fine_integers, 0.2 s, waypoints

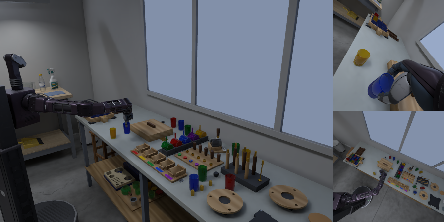R 501 -459 129, 0 0 -100, 77 63 0, 40, tips 13 12 105, 20 65 105, 5 64 105, -8 33 49, -18 34 44. Base. Camera -652 -1565 732, 79 53 -31, 55 -84 -2
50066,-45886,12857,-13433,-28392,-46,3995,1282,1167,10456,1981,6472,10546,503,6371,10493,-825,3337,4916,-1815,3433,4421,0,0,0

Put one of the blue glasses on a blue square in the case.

51296,-41780,15752,-13684,-28268,-65,2541,1366,2675,10263,1905,5667,10429,470,5666,10331,-828,3386,4830,-1801,3476,4331,7,7,0
